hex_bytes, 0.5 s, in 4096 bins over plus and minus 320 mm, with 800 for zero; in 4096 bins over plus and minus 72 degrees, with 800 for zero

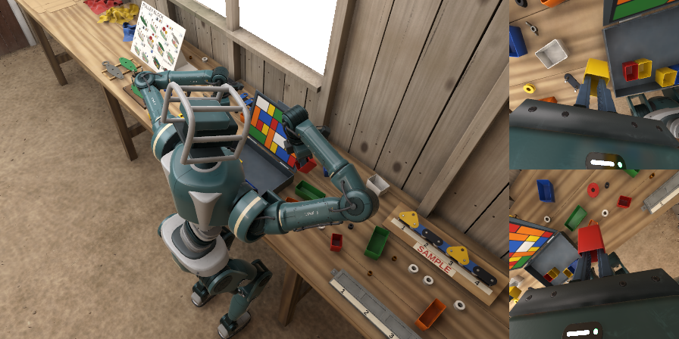R 165 923 800, 21 98 5, 25 -1 -97, 14. L -128 1094 1211, 0 100 0, 24 0 -97, 14. Base. Camera 1274, 1 77 64, 100 -1 0

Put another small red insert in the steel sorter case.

800800800800800800D8F800800800800800800D808057F77F8
